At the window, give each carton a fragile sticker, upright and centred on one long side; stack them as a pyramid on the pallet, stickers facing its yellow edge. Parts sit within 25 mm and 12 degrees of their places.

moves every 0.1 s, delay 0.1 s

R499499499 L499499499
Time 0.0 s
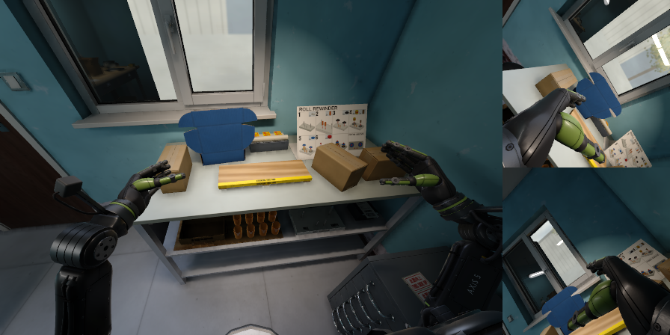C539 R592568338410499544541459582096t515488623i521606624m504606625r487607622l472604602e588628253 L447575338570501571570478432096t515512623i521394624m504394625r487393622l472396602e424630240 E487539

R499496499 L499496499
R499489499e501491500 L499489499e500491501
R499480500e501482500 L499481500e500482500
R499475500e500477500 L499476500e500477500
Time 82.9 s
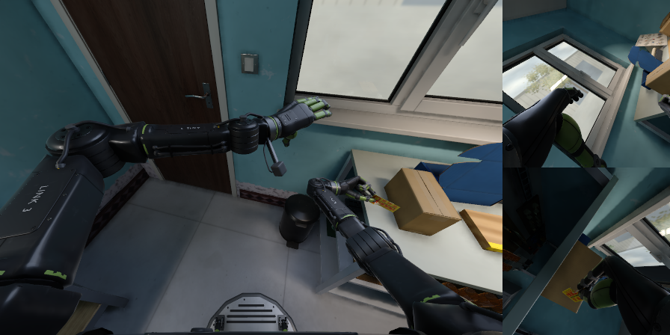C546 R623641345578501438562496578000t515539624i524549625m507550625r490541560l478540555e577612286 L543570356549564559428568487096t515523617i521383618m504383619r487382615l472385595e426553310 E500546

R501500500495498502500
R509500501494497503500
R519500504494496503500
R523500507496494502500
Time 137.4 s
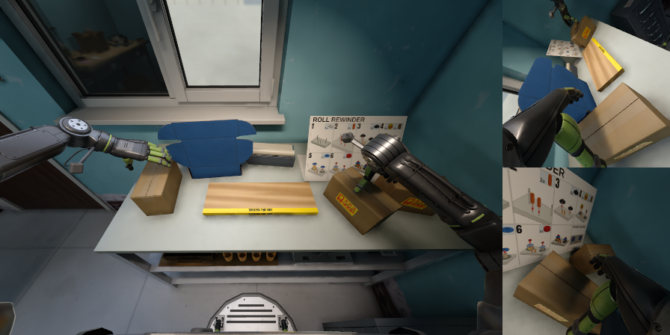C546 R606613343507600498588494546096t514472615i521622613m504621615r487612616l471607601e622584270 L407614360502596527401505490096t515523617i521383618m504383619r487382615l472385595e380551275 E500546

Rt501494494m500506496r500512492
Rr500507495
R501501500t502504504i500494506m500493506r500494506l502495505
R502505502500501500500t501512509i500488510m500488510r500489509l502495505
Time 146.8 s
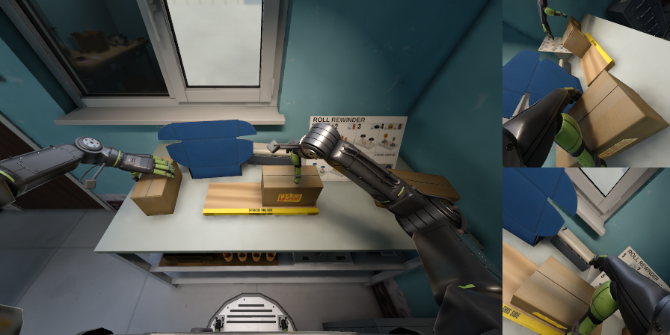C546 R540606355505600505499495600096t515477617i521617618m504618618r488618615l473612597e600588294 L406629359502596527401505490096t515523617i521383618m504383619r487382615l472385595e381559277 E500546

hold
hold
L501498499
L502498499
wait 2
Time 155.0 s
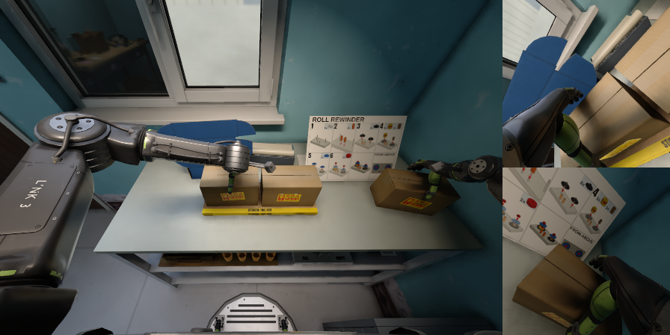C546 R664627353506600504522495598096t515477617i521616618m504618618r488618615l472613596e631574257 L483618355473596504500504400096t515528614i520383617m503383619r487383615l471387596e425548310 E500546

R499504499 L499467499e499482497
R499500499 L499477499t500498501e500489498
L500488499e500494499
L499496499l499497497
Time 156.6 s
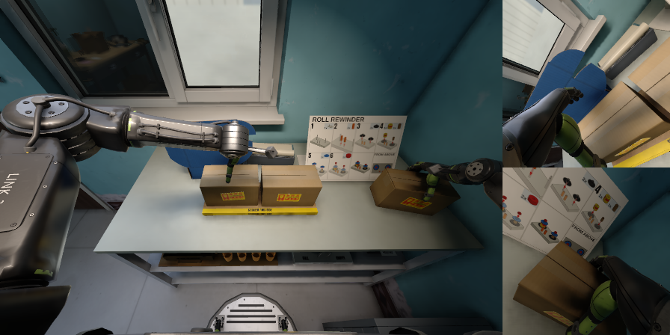C546 R664629353506600504521494598096t515480619i521614620m504614622r488614617l472604602e630574257 L483606355473596504500504400096t515523617i521384617m504382619r487383615l472388597e423540308 E500546

Rt500499499i500499500m500494503r500495503l499500500
Rt500498499m500494503r500495503
Rm500495502r500495503
Rt500499499m500495501r500495501
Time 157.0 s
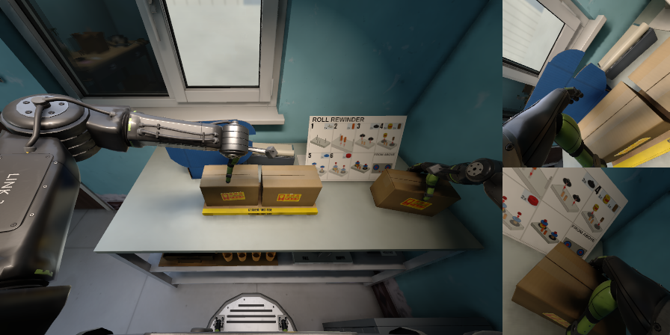C546 R664629353506600504521494598096t515478618i521612621m504608625r488609621l472603603e630574257 L483606355473596504500504400096t515523617i521384617m504382619r487383615l472388597e423540309 E500546

Rm500495500r500494501
Rm500494500r500495500
Rm500494500r500495500
Rt500503502i500497501m500499501r500499500l500499501
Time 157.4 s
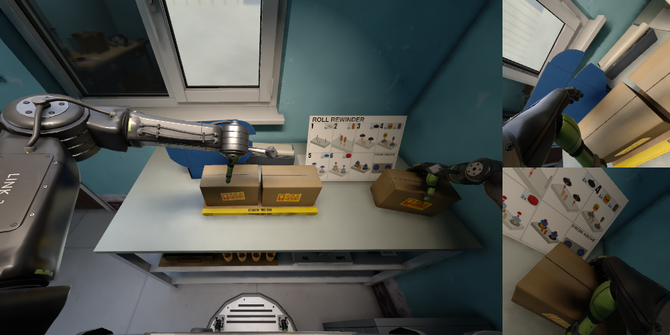C546 R664629353506600504521495598096t515478617i521613620m504602625r488602621l472603603e630574257 L483606355473596504500504400096t515523617i521384617m504382619r487383615l472388597e423540308 E500546

Rt500509504i500495502m500498501 L499499499500500499500
Rt500514505i500493503m500497501
Rt500511503i500494502m500495500r500497501l500502499
Rt499507502m500493501r500495501l500501499
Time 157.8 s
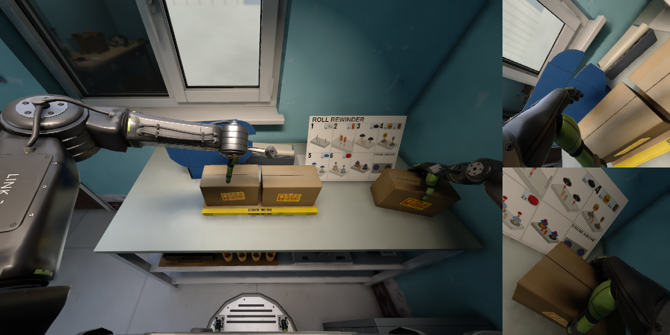C546 R664629353506600504521495598096t516486621i521610622m504604625r488604621l472603603e630574257 L483606355474596504500504400096t515523617i521384617m504382619r487383615l472388597e423540309 E500546

Rr500495501
Rt498504501l500501499
Rl500503498 L499499498
hold
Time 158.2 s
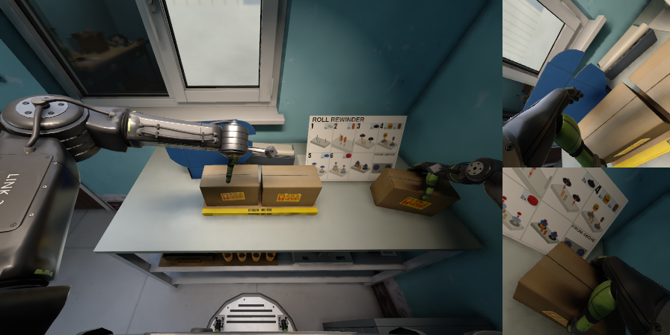C546 R664629353506600504521495598096t516486621i521609622m504604625r487604621l472605602e630574257 L483606355474596504500504400096t515523617i521384617m504382619r487383615l472388596e423540308 E500546

R498495499 L494498497l500498498
R498486499t498503500 L487496495
R498473499 L475492491
R495461499 L461489485
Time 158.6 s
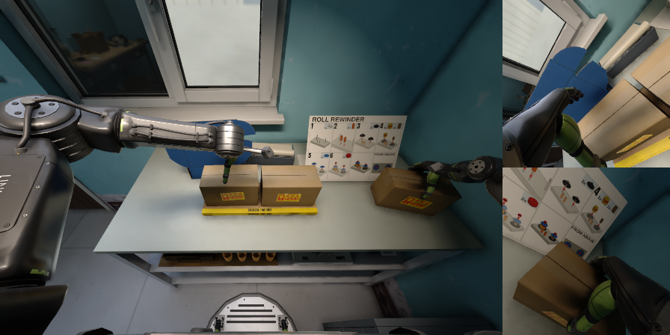C546 R663626353506600504521495598096t516485620i521608622m504603626r487603622l472606601e630574257 L479605354474596504500504400096t515523617i521384617m504382619r487383615l473388597e420540307 E500546

R485456499500501500500 L452487482e458492477
R473457500500502500500 L449487481e456492472
R463463501t497503501r501495501 L450487481e458495469
R458468501500501500500 L451487482e460499466
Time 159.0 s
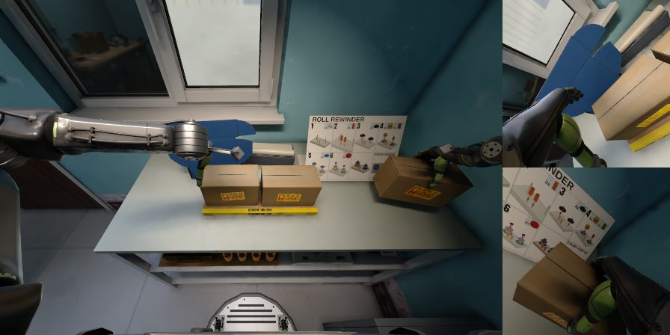C546 R656609354506600504523495597096t516485620i521607622m504603626r487602622l472606601e633568254 L460600347474597504500504400096t515523617i521384617m504382619r487383615l473388597e403537297 E500546

R455471502 L451487483e461501462
R454470502 L451487483e462504458
R452470501500499500500 L458489484e470505462
R452471501500498500500 L469492488
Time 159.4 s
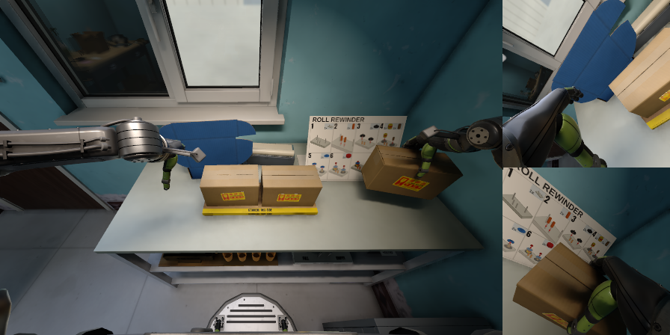C546 R637597355506600504524495597096t515484620i521607622m504602626r488602622l472606601e633566254 L440595340474597504500504400096t515523617i521384617m504382619r487383615l473388597e385537280 E500546

R452472501500497500500 L482494493
R453473501500495500500 L493498497
R452473501500494500500 L498499499
R452474501500493500500
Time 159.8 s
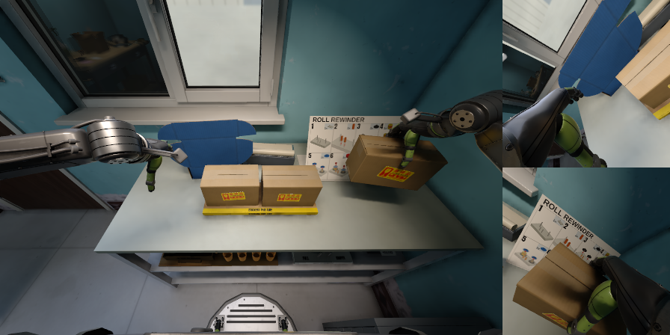C546 R617586355506600505519494598096t515484620i521607622m504602626r488602622l472606601e632567261 L434593337474596504500504400096t515523617i521384617m504382619r487383615l473388597e379539272 E500546

R451475500500492500500
R450476499500492500500
R449478499499492500500
R448482499499493500500
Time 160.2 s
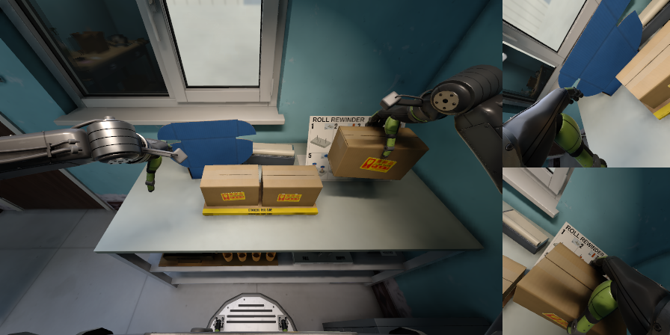C546 R596577356506600505508494600096t515484620i521607622m504602626r488602622l472606601e627568271 L434593337474596504500504400096t515523617i521384617m504382619r487383615l473388597e379539272 E500546

R448487499500495500500
R447490499500496500500e480497529
R447492499500496500500
R447494498500497500500
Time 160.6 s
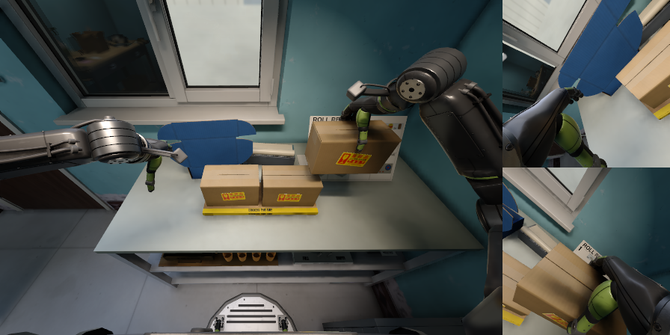C546 R574572356506600505500495600096t515484620i521607622m504602626r488602622l472606601e618567284 L434593337474596504500504400096t515523617i521384617m504382619r487383615l473388597e379539272 E500546

R447497498500498500500t499504501i499496501m501494500r500495501
R447499498
R447501498e469494526
R447502498e470490523
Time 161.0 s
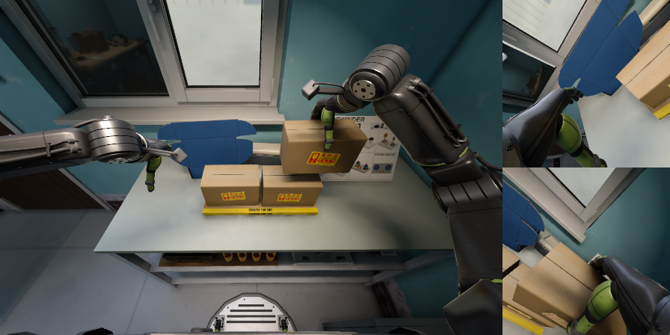C546 R548572356505600505498495600096t516484620i520606622m504602626r487602622l472606601e603566299 L434593337474596504500504400096t515523617i521384617m504382619r487383615l473388597e380539271 E500546

R447503497e470487521
R448504497e467487520
R449505497e467484518
R450506498501501500500e466485516
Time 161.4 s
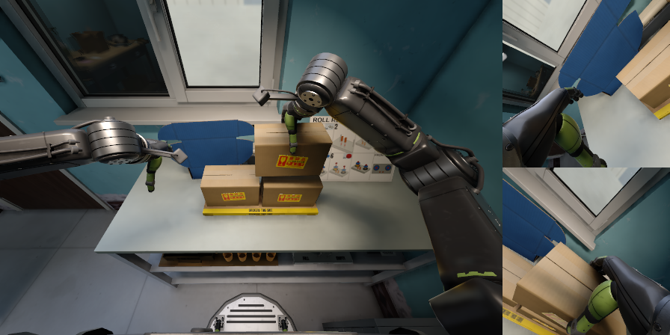C546 R528575355505600505498495600096t516484620i520606622m504602626r487602622l472606601e593562306 L434593337474596504500504400096t515523617i521384617m504382619r487383615l473388597e380539272 E500546

R458505498e468490513
R470504498500501501500
R483502498
hold
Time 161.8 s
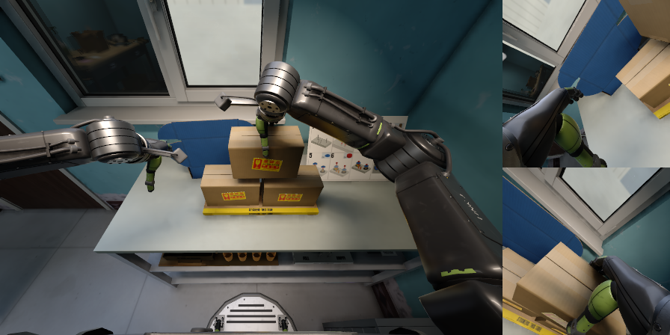C546 R512577355505600505500495600096t516484620i520606622m504602626r487602622l472606601e580557311 L434593337474597504500504400096t515523617i521384617m504382619r487383615l473388596e380539271 E500546

R501498498
hold
hold
hold
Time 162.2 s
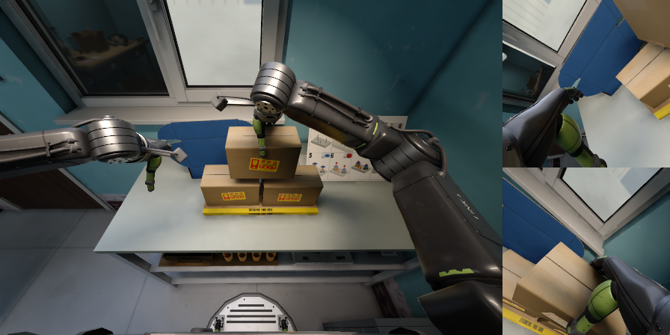C546 R511577355505600505500495600096t516484620i520606622m504602626r487602622l472606601e578558312 L434593337474596504500504400096t515523617i521384617m504382619r487383615l473387596e380539271 E500546

R501498499
R503498499 L502499499
hold
Rt497504501i501497501 L502498499
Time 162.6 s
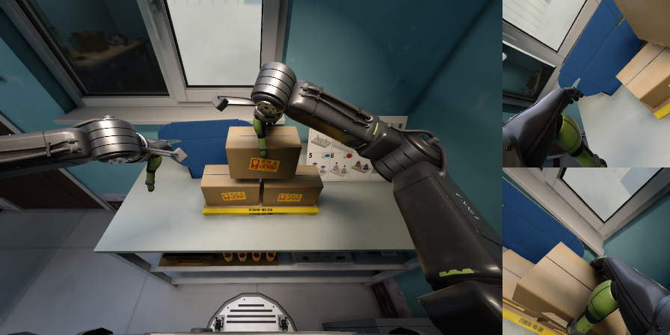C546 R511577355505600505500495600096t516484620i520606622m504602626r487602622l472606601e579558312 L434593337474597504500504400096t515523617i521384617m504382619r487383615l472387596e380539272 E500546

hold
R501498499500501499500
R501500499
R500506499500499500500
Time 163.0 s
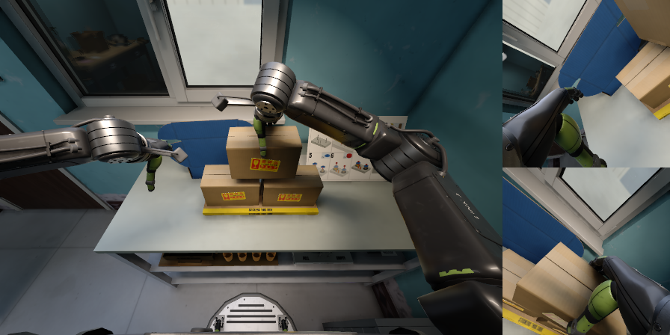C546 R511577355506600505500495600096t515484620i521606622m504602626r488602622l472606601e578558312 L434593337474596504500504400096t515523617i521384617m504382619r487383615l472387596e380539272 E500546

R500513500500498501500
R501518501500498501500
R500519500
R500515499
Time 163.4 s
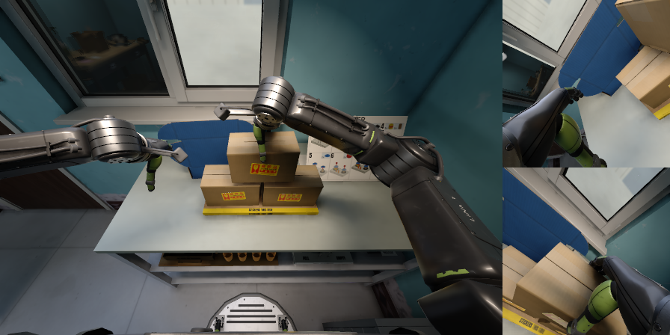C546 R511584356505600505498495600096t515484620i521606622m504602626r488602622l472606601e579561311 L434593337474597504500504400096t515523617i521384617m504382619r487383615l472387596e380539272 E500546

R500509498
R501503498
hold
hold
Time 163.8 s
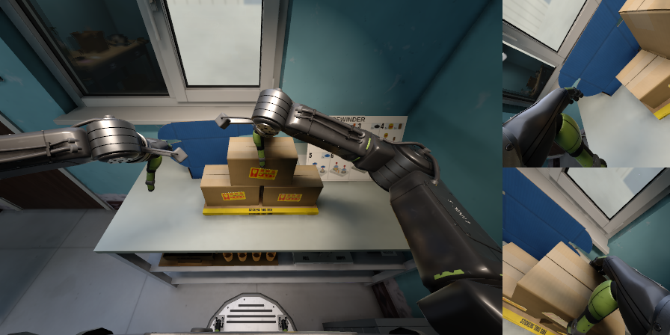C546 R511588356505600505498495600096t515484620i521607622m504602626r488602622l472606601e580564311 L434593337474597504500504400096t515523617i521384617m504382619r487383615l472387596e380539272 E500546

hold
R501500499t499502501i500498501m500497501r500498501
Rt501500500i500500501m500500501r499500500
Rt500498499i500502499m500502500r500502500l500502499
Rt501496498i500503498m500504499r500504499l500505497
Rt499494497i500506495m500511494r501508497l500507495
Rt499493497i500509495m500512493r500513493
Rt499496497i500504498l500503497
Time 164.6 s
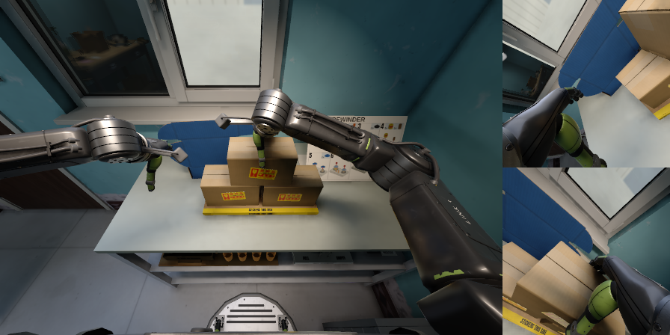C546 R511588356505600505498495600096t516479618i521611620m504608624r488607621l472611597e580564311 L434593337474597504500504400096t515523617i521384617m504382619r487383615l472387596e380539272 E500546

Rt499498499i500502500
R501495499t500500499
R501487499t500502501m500501500r500501500
R501476499
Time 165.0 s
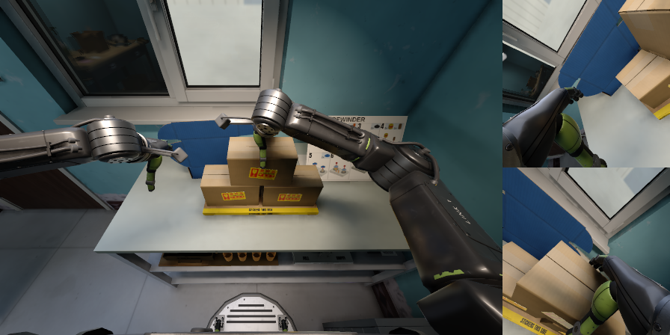C546 R511588356505600505498495600096t515474616i521617618m504617619r487617615l473612597e580564311 L434593337474596504500504400096t515523617i521384617m504382619r487383615l472387596e380539272 E500546

R502465499e495479503
R510463497e505477500
R524469493e520478495
R538480488e534483488 Le501499501
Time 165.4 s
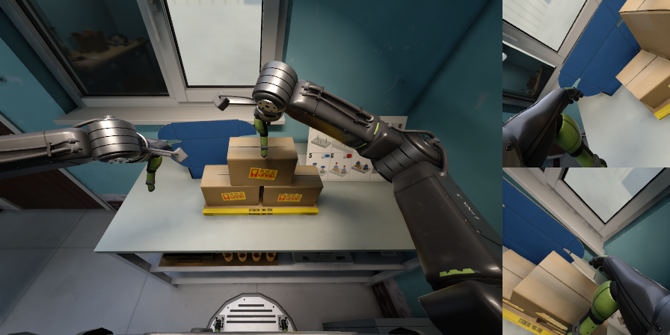C546 R514574355505600505498495600096t515477617i521617618m504618619r487618615l473612597e583555310 L434593337474597504500504400096t515523617i521384617m504382619r487383615l472387596e380539272 E500546

R547486486e541492483
R549492485e541499480
R549492486499500500500
R548492486
